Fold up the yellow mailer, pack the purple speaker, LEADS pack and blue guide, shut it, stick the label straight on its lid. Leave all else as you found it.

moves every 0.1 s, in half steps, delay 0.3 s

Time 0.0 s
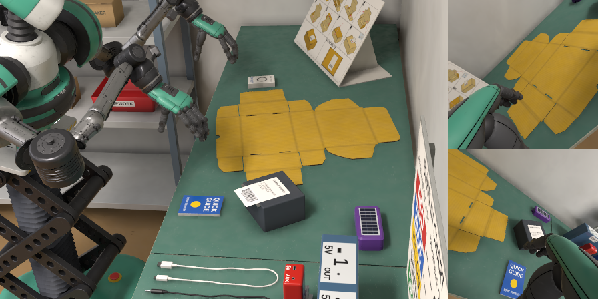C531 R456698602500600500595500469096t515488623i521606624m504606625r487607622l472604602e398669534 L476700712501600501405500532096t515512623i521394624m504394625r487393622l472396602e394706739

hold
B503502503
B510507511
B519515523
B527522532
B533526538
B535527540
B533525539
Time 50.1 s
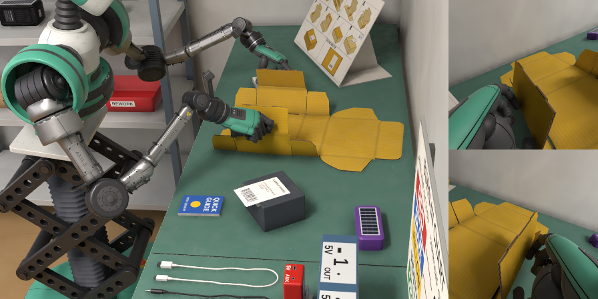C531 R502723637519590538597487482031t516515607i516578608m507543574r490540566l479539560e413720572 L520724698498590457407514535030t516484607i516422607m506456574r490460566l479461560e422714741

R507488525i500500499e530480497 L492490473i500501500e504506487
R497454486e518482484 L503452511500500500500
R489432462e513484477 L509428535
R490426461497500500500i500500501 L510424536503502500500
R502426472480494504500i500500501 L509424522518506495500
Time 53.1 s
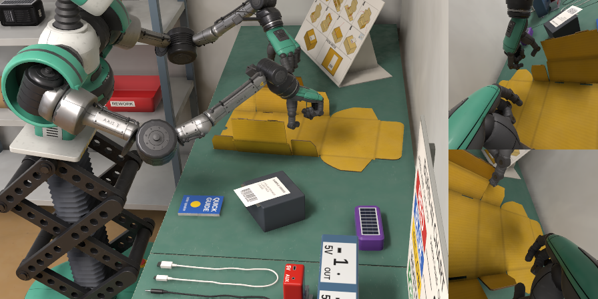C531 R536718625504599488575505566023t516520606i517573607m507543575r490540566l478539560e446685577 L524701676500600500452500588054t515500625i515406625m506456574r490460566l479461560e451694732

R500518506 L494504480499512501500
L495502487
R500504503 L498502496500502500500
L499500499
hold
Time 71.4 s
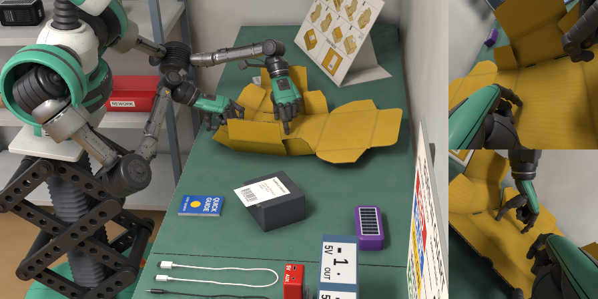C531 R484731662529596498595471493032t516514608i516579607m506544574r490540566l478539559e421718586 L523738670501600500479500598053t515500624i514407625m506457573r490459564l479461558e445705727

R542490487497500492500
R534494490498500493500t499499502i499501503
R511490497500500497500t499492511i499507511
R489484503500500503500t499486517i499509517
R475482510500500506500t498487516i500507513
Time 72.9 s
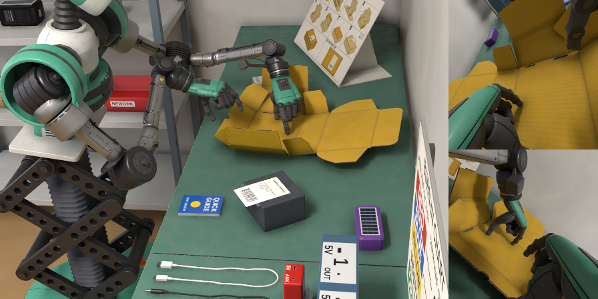C531 R481722666534594496593466488050t515502624i515592626m506544574r490540566l478539559e424716593 L523738670501600500479500598053t516500624i515407625m506457573r490459564l479461558e445705727

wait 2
R493490475504500504500t500502500i500499500
R482478446509500508500t500505496i500493492
R474474425510500509500t501511488i501490486
R476480420512500511500t501511483i501490483
R474490416513500512500t501511495i501495500m500500499r500500499e464510426
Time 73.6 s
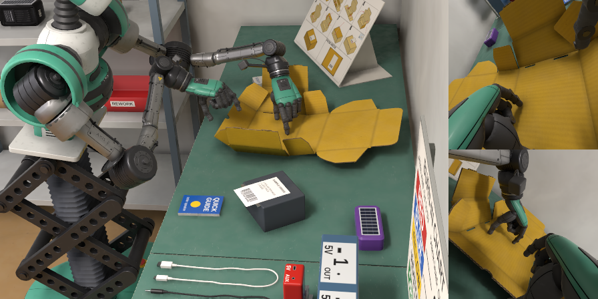C531 R480721665533594497594467488051t515502624i515592626m506544574r490540566l478539559e423717592 L523738670501600500479500598053t516500624i515407625m506457573r490459564l479461558e445705727

R475500412513502512500t499499497i500500498m500500501r500501500e457508420
R474508408513502512500t499500499i500498499m500500501r500501500e446506414
R475516403513504512500t499508495i501489493m500500498r500500498l501500498e431502412
R483522406513504512500t500499498i500501498m499500500r500499500l501500500e426494412
R499528415515504511500t500501500i500500499m500500499
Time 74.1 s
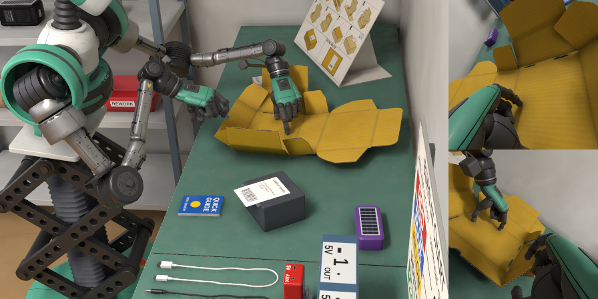C531 R472717643524597509596478484031t516515613i516579614m506544574r490541566l478539559e412720571 L523738670501600500479500598053t516500624i515407625m506457573r490459564l479461558e445705727

R526534434514502508500t501496497i500505498m500500501
R549536450514502502500t500499497i500502498
R572538466513500498500
R585540475514500497500
R589540484514500497500
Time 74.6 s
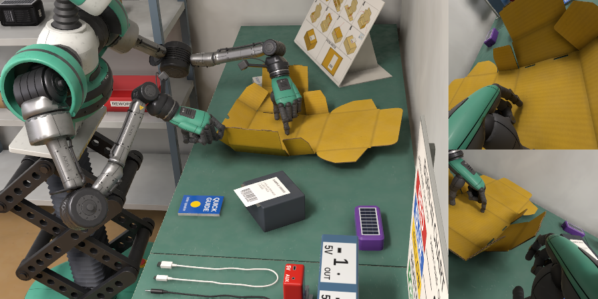C531 R469722624517597519597487480029t516517609i516577609m506544574r490540566l479539559e398718555 L523738670501600500479500598053t516500624i515407625m506457573r490459564l479461558e445705727

R583536495513502495500e519500509
R574528511510502495500
R563522526510500495500
R554516539508500497500
R547510546507500495500
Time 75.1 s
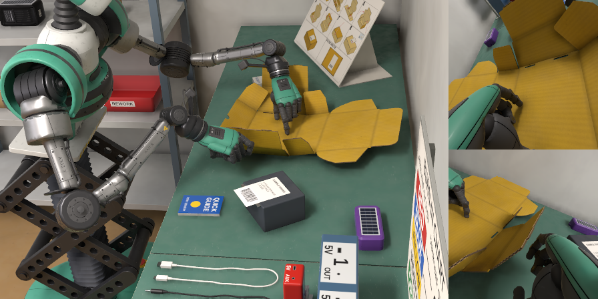C531 R490732618519593531597488478030t516516607i516579608m506544574r490540566l479539559e399717553 L523738670501600500479500598053t516500624i515407625m506457573r490459564l479461558e445704727

R535496548
R523482543501500499500
R517476540
R517476543
R519482547
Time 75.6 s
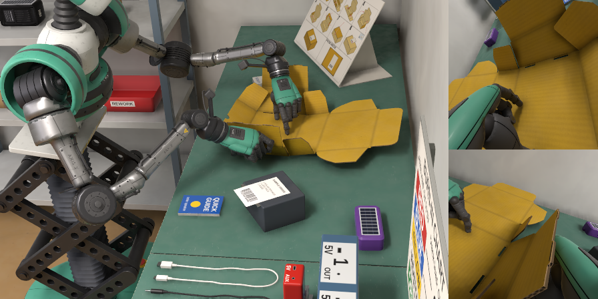C531 R501733628522591536596486477030t516516607i516578608m506544574r490540566l479539559e406719563 L523738670501600500479500598053t516500624i515407625m506457573r490459564l479461558e445704727

R519486550
R519494550
R518502549
R519510545
R514514535e516498521
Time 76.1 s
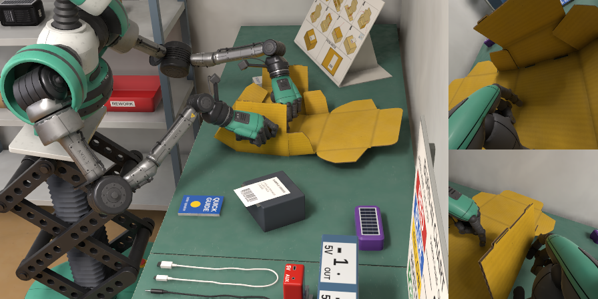C531 R504729637522591536596486477030t516516607i516578608m506544574r490540566l479539559e413719570 L523738670501600500479500598053t516500624i515407625m506457573r490459564l479461558e445704727

R503502503e504498496
R492490468e490498472
R484482447499500501500t501499500e480498457
R478482441497500503500
R471484440494500503500
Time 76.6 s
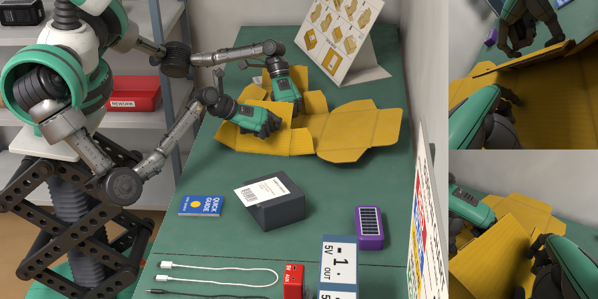C531 R507729645522591536596486477030t515516607i516579608m506544574r490540566l479539559e417719576 L523738670501600500479500598053t516500624i515407625m506457573r490459564l479461558e445705727

R465486438490500505500
R457488444487500505500
R447488457486500506500t499497504i499502504
R435488479486500506500t499492511i499508513
R426484497486500506500t500490515i500509516e487498482
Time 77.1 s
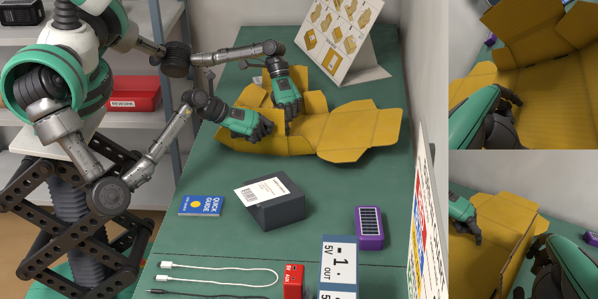C531 R499724629520592532596487477031t516515607i516579608m506544574r490540566l479539559e410718563 L523738670501600500479500598053t516500624i515407625m506457573r490459564l479461558e445705727

R423484519485500505500t499491513
R426484536486498503500t501495507i500504505
R438484549486498501500t502498502i500503502
R451484556484498499500t501498501
R470486565484498496500
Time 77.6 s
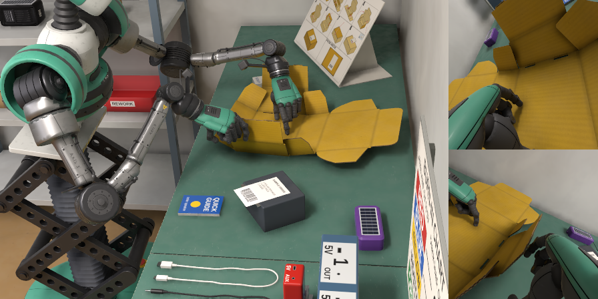C531 R483720626518596523597487478046t515505622i515589624m506544574r490540566l479539559e406718559 L523738670501600500479500598053t516500624i515407625m506457573r490459564l479461558e445705727

R486488571484496494500t499499500
R508494580484496491500e551492566
R522498583485496489500e552486567
R529504581487496488500e544486562
R530510574488496489500e532488557
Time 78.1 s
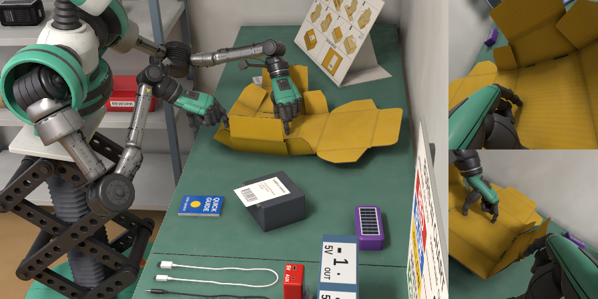C531 R471716640520597511597482482051t516502625i515592626m506544574r490540566l479539559e414719571 L523738670501600500479500598053t516500624i515407625m506457573r490459564l479461558e445705727

R528516564491498489500e523490549
R528522555493498490500
R526530546493500493500
R526534537494500495500
R518524522
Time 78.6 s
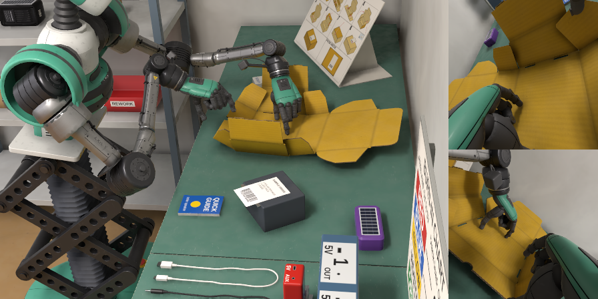C531 R477717658530596500595471487051t515502624i515592626m506544574r490540566l479539559e424716586 L523738670501600500479500598053t516500624i515407625m506457573r490459564l479461558e445705727

hold
R503502500500500500500
hold
hold
hold
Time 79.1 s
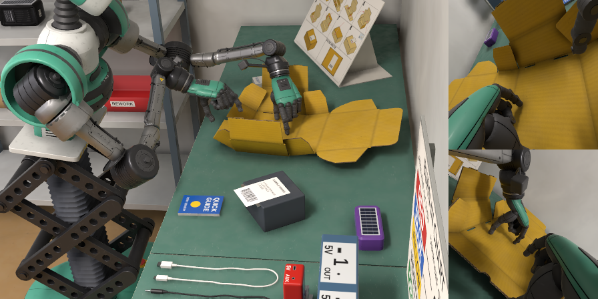C531 R482723666534594496593466489051t515502624i515592626m506544574r490540566l479539559e425715592 L523738670501600500479500598053t516500624i515407625m506457573r490459564l479461558e445705727

R507530501500500497500
R513556498498500493500
R522560493500500489500
R532538489499500486500
R542510487e511490483
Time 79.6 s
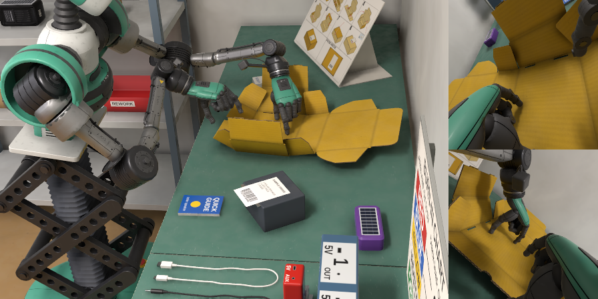C531 R482728666536593495593464489051t515502624i515592626m506544574r490540566l479539559e424717591 L523738670501600500479500598053t516500624i515407625m506457573r490459564l479461558e445705727

R545484487
R548468487500500506500
R548474487502498513500
R539490490509492519500
R531510493515484522500t499504501
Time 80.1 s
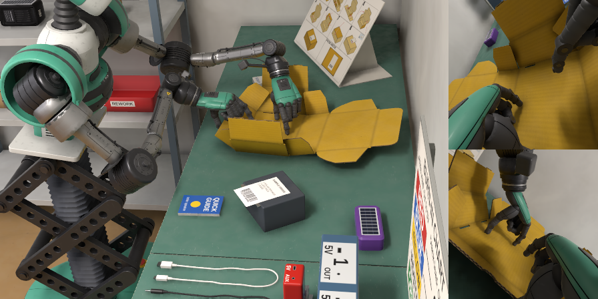C531 R491729663541591495590459489054t516499624i515592626m506544574r490540566l479539559e426715587 L523738670501600500479500598053t516500624i515407625m506457573r490459564l479461558e445705727

R524520495519480523500t499505501
R521522495521480525500
R517522496519480523500t498506501
R514524497516480521500t498506501
R514526497515480519500t498506500
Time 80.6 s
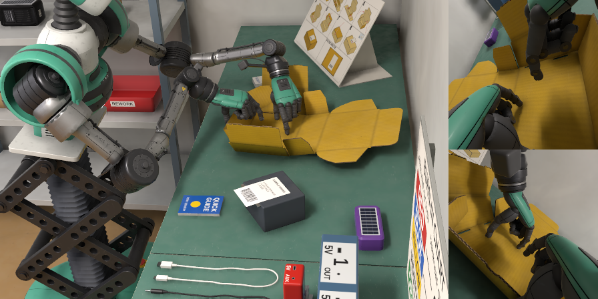C531 R496729662526596508597475496054t516499624i515592626m506544574r490540566l479539559e426714585 L523738670501600500479500598053t515500624i514407625m506457573r490459564l479461558e445705727

R514528497514482521500t498506500e501494479
R514528497514482521500t497505500
R513526495514480521500
R511530497512482516500t497503500
R510536498510484512500
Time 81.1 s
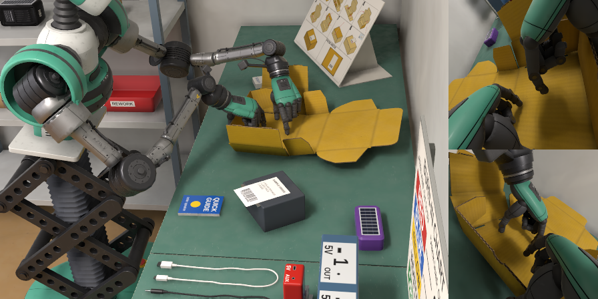C531 R498734663504597525599493511050t516503624i515592626m506544574r490540566l479539559e426713579 L523738670501600500479500598053t515500624i514407625m506457573r490459564l479461558e445704727

R507532501512484508500t497502500
R507530501510484507500t498501500
R506522500t499500500
hold
R507520495502498504500t499501501
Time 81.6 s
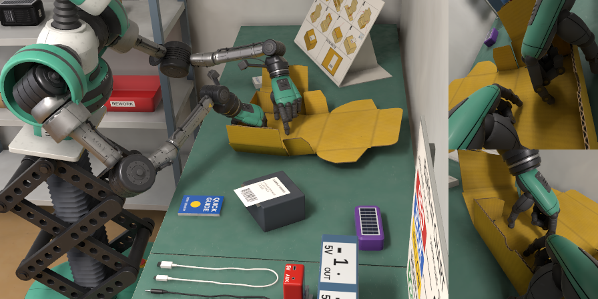C531 R498738663491594533597501524049t514504624i515592626m506544574r490540566l479539559e426713577 L523738670501600500479500598053t515500624i514407625m506457573r490459564l479461558e445704727

hold
Rt499501501
hold
Rt500505500i500497500 L503512503500498503500t500502500i501499500
Rt500510500i500492500m500500498r500501498l500500498 L507484504500494503500t500506500i501495500r500500501l500500501
Rt500515500i500486500m500500497r500500497 L513456504499488501500t500511499i501490499m500500501
Rt499512501i500489501m500500497l500500497 L518434501499480501500t501511499i501490499
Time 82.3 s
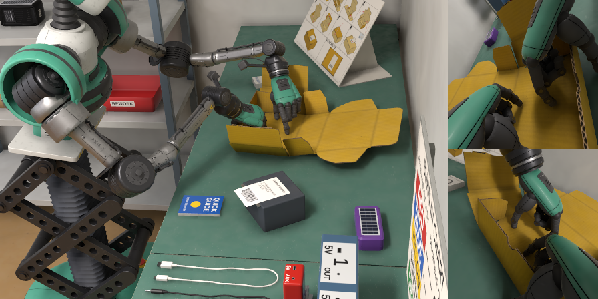C531 R497738663491594533597501525053t515500625i515592626m506544574r490540566l479539559e426713577 L523738670501600500479500598053t515499624i514406625m506457573r490459564l479461558e445704727

Rt499505501i500495501m500500497r500500497 L521436501500466503500r500501501
Rt499498500i500501500m500500497r500500497l501501498 L528444504503450506500
Rt499496500i500502500m500500497r500500497l501501498 L534450510505438507500
Rt498496500i500503500m500500497r500501498l500501498 L537456510505428507500
Rt498497500i499504500m500500499l500500499 L540458510505422507500
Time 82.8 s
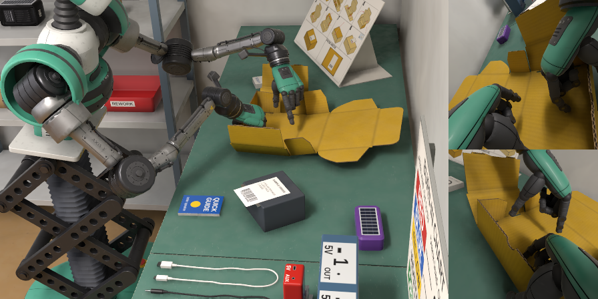C531 R498738663492594534597499525040t517509625i515585626m506544570r490540562l479539556e425713577 L526726671499600500461499592071t515512623i515395624m506457574r490460566l478461559e447701728

Ri499505500m500500501r500501501l500500501 L540458510506420508500
Rt499499500i500506500m500500503r500500502l500499502 L539458511506420508500
Rr500500503l500499502 L540458513506420508500
Rm500500503l500499502 L540458513506420508500
Rt498500500 L540458513506420508500
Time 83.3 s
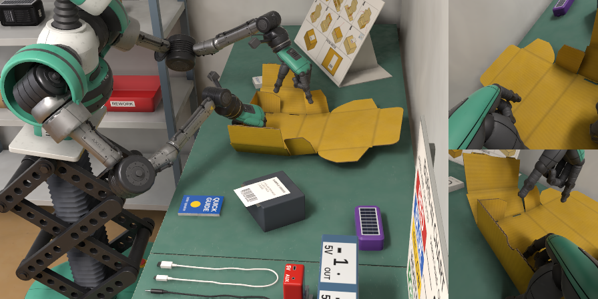C531 R498738663491594534597500525047t516503625i515585626m506544568r490541561l479540555e425713577 L534714673492600501414493550071t515512623i516396624m506457574r490460566l478461559e452697725

Rr500500501 L533468509506436508500
Ri499506499m500500501r500500501l500500501 L519484503504466504500
L507500501
hold
hold
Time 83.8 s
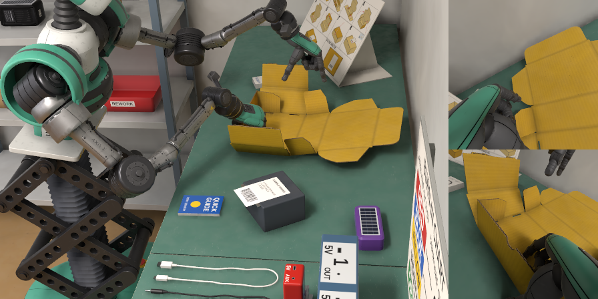C531 R498738663491594534597500525048t516502625i516586626m506544571r490541563l478539557e425713577 L542703676486599498401486490071t515512623i516396624m506457574r490460566l478461559e459689715

hold
Rr500500501
Rt499500500m500500501 L506504500
L506506500
L506506500
Rl501500501
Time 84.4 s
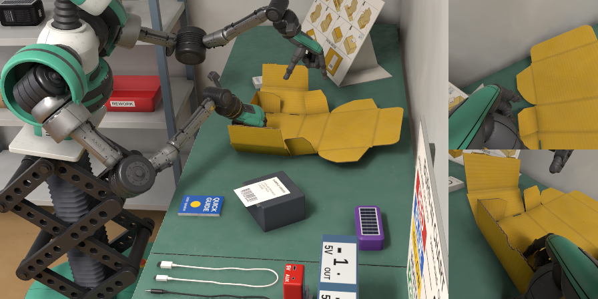C531 R498738663491594534597500526049t516502625i515587626m506544572r490541564l478539558e425713577 L542703676487599498401487489071t515512623i516396624m506457574r490460566l478461559e459689715

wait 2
Lt500501500i500497499m500500501
Lt500506498i501491496m499497510r500500503l501500501
Lt499514493i503484492m498476533r499494523l501500514
Lt500519488i505478486m497439539r495459547l498484538
Lt500518486m499425524r497426541l492443541
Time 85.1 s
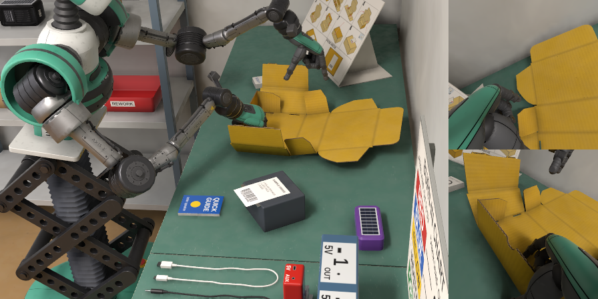C531 R498738663491594534597500526050t516501625i515588626m506544573r490541565l479539559e425713577 L543704676487599498401487489074t515514623i516393623m506456577r490460567l478461559e459689715

Lt502512490i503488489m500435501r497417515l489417511
Lt501506494i501495494r501450495l493434491
Lt498502498r502481492l498468482
Lt498500499r501491494l501491492
L506514505500502503500t498500499l500495495
